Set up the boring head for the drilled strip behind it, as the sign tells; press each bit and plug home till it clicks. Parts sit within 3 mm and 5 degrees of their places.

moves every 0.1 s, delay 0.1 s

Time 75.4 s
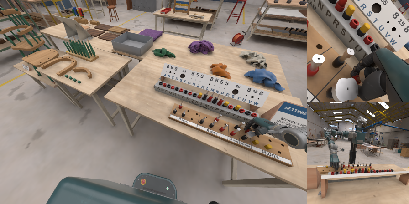C553 R635646310500600500519500598014t515529625i524557627m507559626r490541566l479539560e626558213

Rt502521494i498489496m499492495r500500497l501500497
Rt502517496i499491497m499494497
Rt502516495m500494497r500500497l501501497
Rt502516495m500493497r500500497
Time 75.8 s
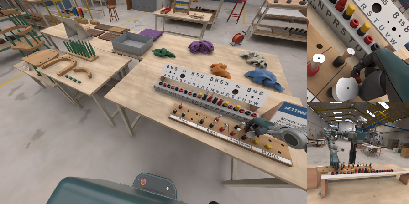C553 R635646310500600500519500598011t515531624i524556626m506558625r490540563l479539557e626558213

Rt502517495i497491497l500500498
Rr500500497l500500498
R498497500t502517494i497490496m499492496l500500498
R499493499t502518494r500501497l500501498
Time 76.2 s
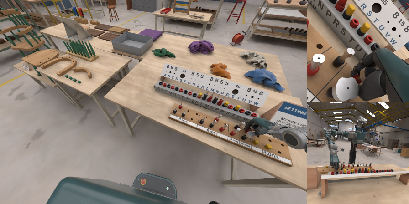C553 R635646310500600500519500598011t515531624i524557626m506558625r490540560l479540555e626558213

R499488499l500501498
R498483500t502519494i498489496m500491496l500501498
R496477503t502521493i498487495r499501498
R493472508l500501499
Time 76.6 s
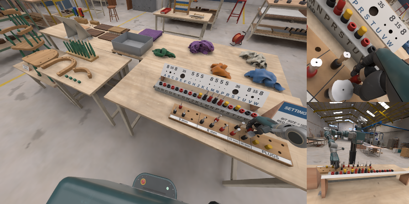C553 R635641310500600500519500598011t515531624i524556626m506558625r490541557l478541552e626557211

R486469518500503500500i497488495
R480469527500506500500m499490495r500501499
R475470536500508500500
R474474541500509500500
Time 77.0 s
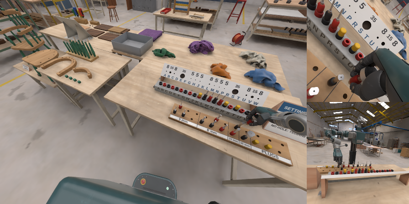C553 R630629318500600500524500597010t514532624i524555625m506559625r490542556l478542551e626557214

R477482547500509500500e502501547
R483492549500509500500e499500552
R492502544500508500500e496502548
R498510534500508500500e495505537
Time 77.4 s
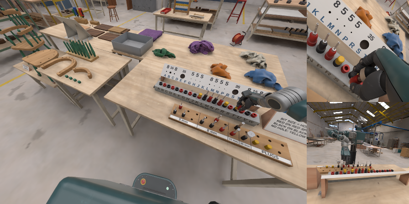C553 R622624338500600500536500593010t514532624i524555625m505558625r490543556l478542551e627558231

R503511521501508500500
R503508512501508499500
R502504504
hold
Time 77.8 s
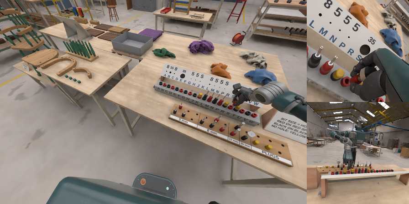C554 R624628346500600500546500589010t514532624i524555625m505558625r490543556l478542551e625560243

R498499500
hold
Rt503524491i497488495m500489495
R498500500501501500500t504526490i497487494m500488494
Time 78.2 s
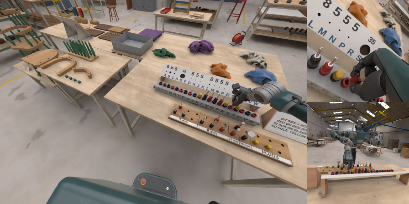C553 R624629346500600500546500589010t514532624i524555625m505558625r490543556l478542551e625560244

R497502500501500501500
R496503501i496486494m500487494
R497503500
R498504499
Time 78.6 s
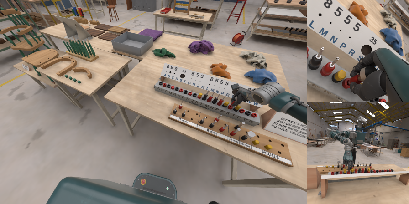C553 R623630347499600501546499589010t515532624i524555625m505558625r490543556l478542551e625561244

R499505499
R499505499
R499505499
R498505499
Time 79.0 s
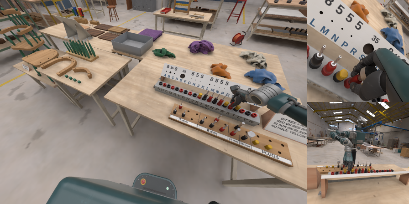C553 R623632347499600501546499589010t515532624i523555625m505558625r490543556l478542551e625562245

R499507499
R498508499
R498507499
R499509499
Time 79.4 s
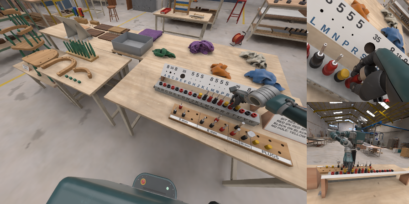C553 R623634347500600501546499589010t515532624i523555625m505558625r490543556l478542551e625562245

R499511499
R499512498t502525490
R499512499
hold
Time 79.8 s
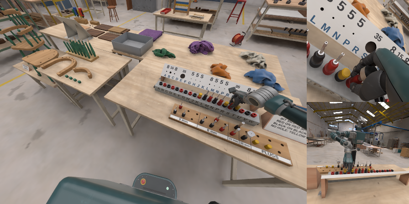C553 R624635348500600502546499589010t515532624i523555625m505558625r490543556l478542551e625563246

R499500500500500500500t503526490i498487495m500489495
R499499499
hold
hold
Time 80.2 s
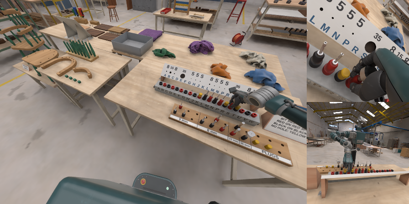C553 R623635347499600502547499588009t515532624i525554625m505558625r490543556l478542551e625563245

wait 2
R498498499499500500500t503524491i496489495
R498497499t501511497i498495498m500495498
Rt500499500i501500500m500500499
R498497499t500499500i501501500m500501500
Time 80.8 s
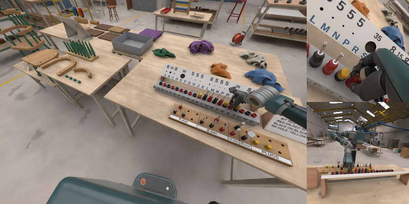C553 R623635347499600501547500588010t515531624i524554625m505558625r490543556l478542551e625563245

R498496499t500498500i500501500m500501500
R498496499t500498500i499502500m500502500
R498496499t500497500i500504500m500503500
R498496499t500492500i500514500m501510500r500500503l501498502
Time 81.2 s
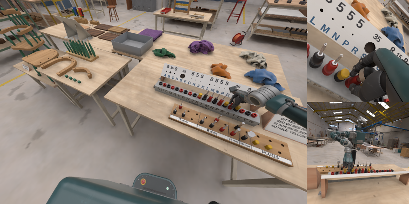C553 R623634347499600501547499588015t515529624i525556626m505561625r490543556l478542551e625562245

R499495499t500488500i500517500m501515500r500499504l500499503
R499494499t500489500i499517500m501513500r500498507l501498506
R499493499t500494500r500500504l500499504
R499490499r500500504
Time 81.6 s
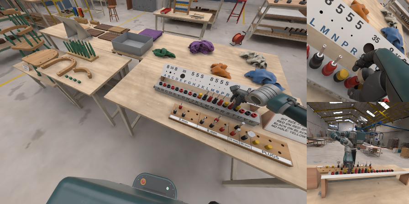C553 R623632347499600501547500588041t515518624i525573626m506575625r490541560l478540554e625562245

R498485499r500500502l500500502
R497479498r500500502
R495470496r500500502
R490465492l501500501
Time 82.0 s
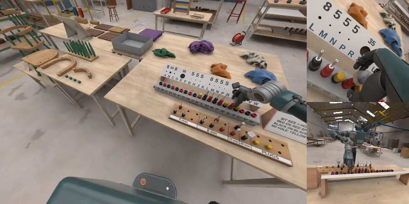C553 R623627347499600501547499588046t514516624i524578626m506577625r490541564l478540558e625561243

R478471483500499500500r500499501
R466486473r500499501l500500501
R460506468499499499500
R460521469499499499500
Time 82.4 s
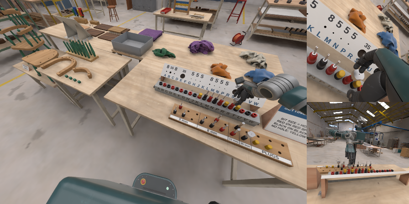C553 R615616341499600501546499589046t514516624i524578626m506577625r490541566l479539559e626558238

R465526473499499500500e501502492
R472523479499499500500
R480516485499499500500
R487512490
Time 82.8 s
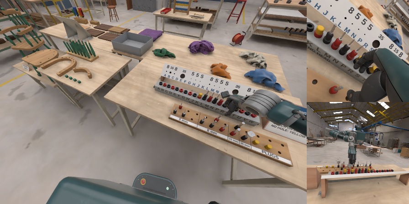C553 R601625330500600500545500589046t514516624i524578626m506577625r490540566l478539559e627559234

R493505495
hold
R499499499500499500500
hold
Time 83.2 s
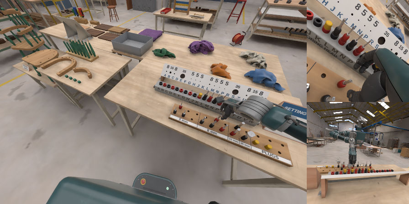C553 R598628327500600499544501590046t514516624i524578626m506577625r490540566l478539559e627560234

hold
R499511500t501503500i500497500m500497500
R499524500t501505500i500494500m500495500
R498533500m500495500
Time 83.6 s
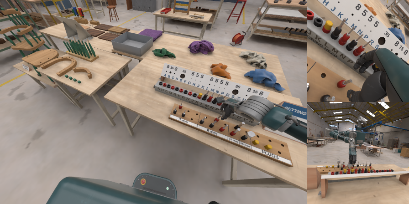C553 R598629328500600500544500590046t515516624i524577626m506577625r490540566l478539559e627560234

R498532500t500504500i500494500m500495500
R499528499t500504500i500494500m500495500
R499522499t500504500i500494500m500495500
R499514499t500504500i500494500m500495500
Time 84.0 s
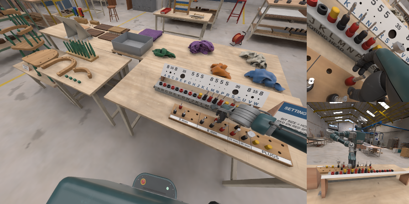C553 R598642328500600499544501590033t515522624i524569626m506570625r490540566l478540559e626564237

R499507500t500504500i500494500m500495500
Rt500504500i500494500m500495500
R499500499t500504500i500494500m500495500
Rt500505500i500494500m500495500
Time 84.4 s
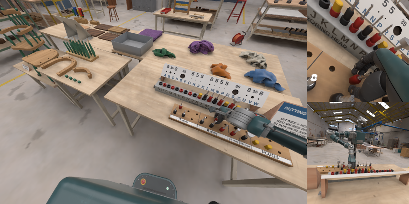C553 R598646328500600499544501590021t515526624i524562626m506564625r490540566l478540559e626566238

Rt499505500i499493500m500495500
Rt499500500i499498499m500495500
Rt500502500i499496499m500499500
Rt501510497i499493497m500496497r500500499l501500499
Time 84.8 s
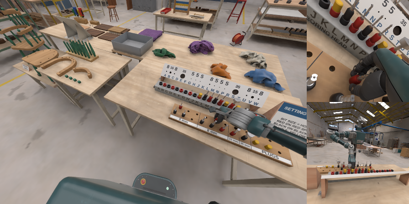C553 R598646328500600499544501590014t515529625i524557627m506559626r490540566l478540559e626566238

Rt502519494i498490496m500494496r500500497l501500497
Rt502517495i498491497
Rt502516495i498491497m500493497r500500497
Rr500500497l501500498
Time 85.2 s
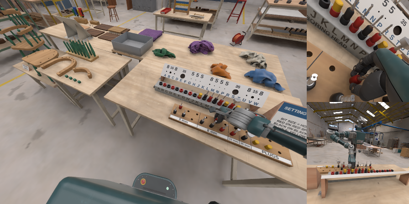C553 R598646328500600499544501590012t515531624i524556626m506558625r490540564l479540557e626566238

Rl501501498
Rr500500497l500500498
Rr500500497l500500498
R499498499
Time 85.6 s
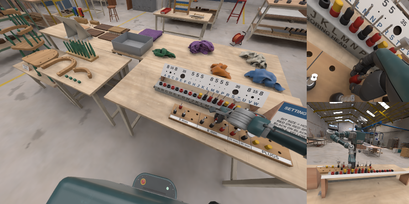C553 R598646328500600499544501590011t515531624i525556626m506558625r490540560l479540554e626566238

R498495499r500501497l500501498
R498490499
R499486499
R501481499r499501499l500501499
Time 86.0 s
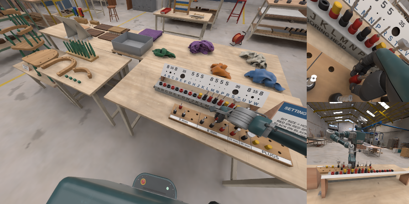C553 R598644327500600499544501590011t515531624i525556626m506558625r490541557l479541552e626566238

R504475500
R513471501t503517494i497490496m499492496r500501499
R527470501500501500500t503520494i497489496m499491496r500502499
R540473501t503521492i497488495m499490495
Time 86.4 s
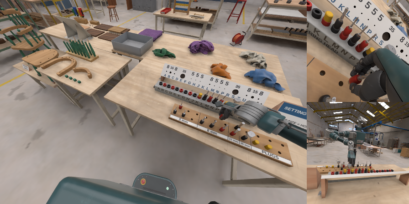C553 R602634328500600499544500590011t515531624i524556626m506558625r490542556l478542551e627563234

R550479501500501500500t503521493
R553485505500501500500e501493491
R554491511e501493500
R548496516500501500500e499499510
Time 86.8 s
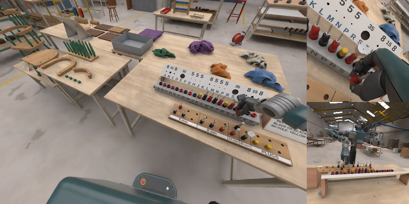C553 R622627330500600499545501589010t515531624i525556626m505558625r490543556l478542551e627559228

R537502520e499502517
R524506519500501499500
R513505516501501499500
R505503509
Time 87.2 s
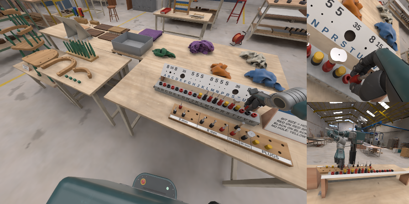C553 R636628337500600499546501589010t515531624i525556626m505558625r490543556l478542551e627559234

hold
hold
hold
R499499499
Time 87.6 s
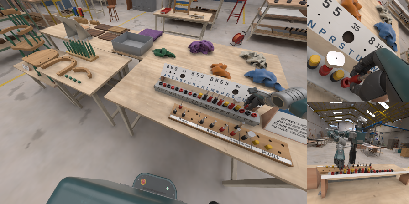C553 R638629339500600500546500589010t515531624i525556626m505558625r490543556l478542551e626559236

R499500499t504524491i496487495m500489495
R498501500500500499500t504526490i496486494m500488494
R496503500501500498500
R496504500i497485494
R498504500
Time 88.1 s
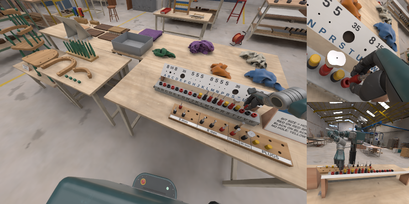C553 R638629339501600500546499589010t515532624i524556626m506558625r490543556l478542551e626560236

R499504500t504526490
R499505499
R499505499
R499505499
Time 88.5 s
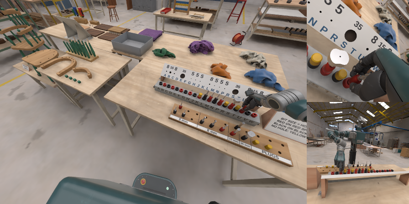C553 R638632339502600501546499589010t515532624i525555626m506558625r490543556l478542551e626560237

R498506499
R498507499
R499508499
R499508498
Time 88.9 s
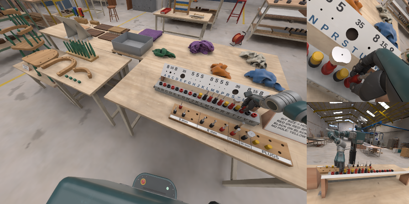C553 R638634340502600501546499589010t515532624i525555626m506558625r490543556l478542551e626561238

R499510498
R499512499
R499513498t505527489
R499511498
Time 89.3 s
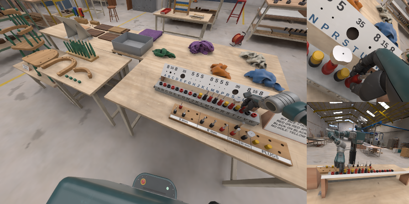C553 R638635340502600501547498588010t515532624i525555625m506558625r490543556l478542551e627562239

hold
hold
R499505499t502516495i497492497m500493497
R499500499t500503500i499499500m500499500
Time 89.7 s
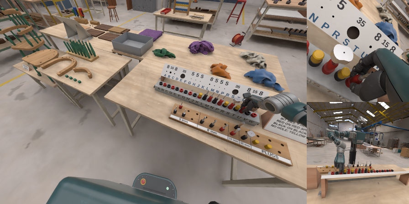C553 R638635340502600502547498588010t515531624i525554625m506558624r490543556l478542551e627562239

R499499499t500499500i500501500m500501500
R499499499t500499500i500501500m500502500
R499498499t500499500i500502500m500502500
R498495499t500499500i500502500m500503500
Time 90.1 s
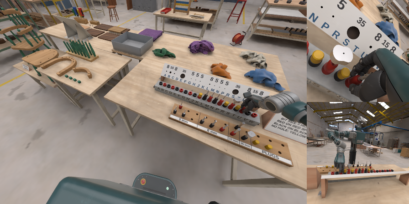C553 R638635340501600500546499589014t515528624i525556626m506560625r490543556l478542551e626561238

R498489499t500494499i500511499m500507500r500498502l500499502
R498482499t500489499i499518499m500512500r500499504l501498503
R499474499500499500500t500492500i499514500r500497504l501498505
R498468498500498500500t500497500r500499506l500500504
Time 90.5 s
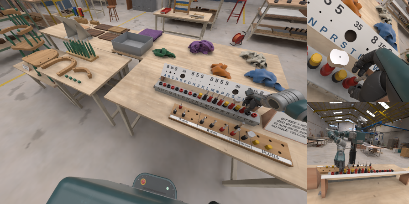C553 R638630340502600501546499589033t515521624i525570625m506569625r490542559l478540554e626561237

R495462493500498500500r500500504l500500502
R491462486500497501500m500501501r500500504l500500502
R484478475499497501500t500501501
R480498466499497500500r500500502l500500502
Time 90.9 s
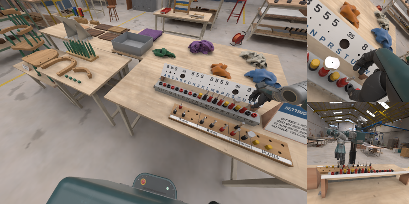C553 R636616336501600501543499590038t515520624i524573626m506573625r490540564l478540557e627557232

R477516462499497500500
R478522464500497500500r500500501
R481523470500497500500
R485519476500497501500l501499501
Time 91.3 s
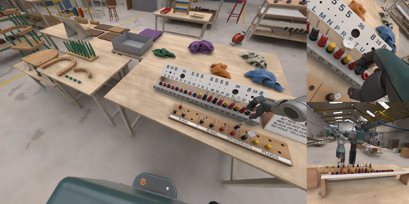C553 R627622322501600500540499592038t515521625i524573626m506573626r490540566l478540559e627557219

R489514483499497501500
R493509489
R496505495500498500500
R498501498500499500500
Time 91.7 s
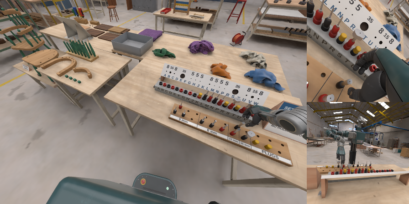C553 R623627316500600500537500593038t515521625i524573626m506573626r490540566l479539560e626557214

hold
hold
R498512500t500504500i500497500m500496500
R498524500t500506500i500494500m500494500
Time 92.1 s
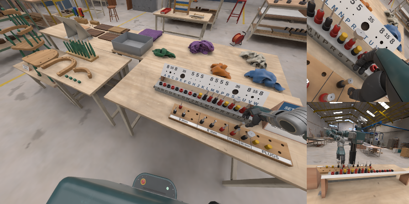C553 R623628316500600500536500593037t515521625i524573626m506573626r490540566l479539560e626557213

R497533499t500506500m500494500
R498532500t500506500i500494500m500494500
R498528499t500506500i500494500m500494500
R499521499t500505500i500494500m500494500
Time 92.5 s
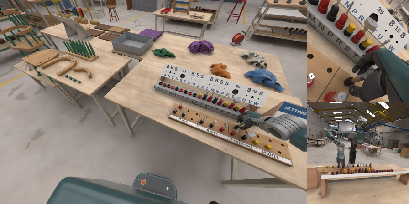C553 R623641316500600499536501593023t515528625i524566626m506565626r490540566l479539560e627559217

R499514499t500506500i500494500m500494500
R499508500t500500499i500494500m500494500
Ri499494499m500499499
R498501499t501507498i499498499m500497498
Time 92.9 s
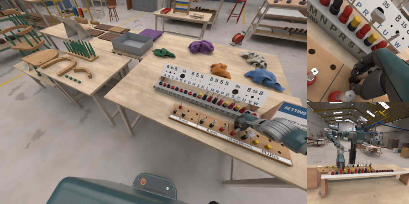C553 R623646316500600500536500593014t514530625i524559626m506559626r490540566l479539560e627560220

Rt502517496i499496498m500495497r500500498l500500498
Rt502521495i499494498m500493498r500500497
Rt502519494i499492497m499492497l501500497
Rt502520493i498491497m499490496r500500497l501501497
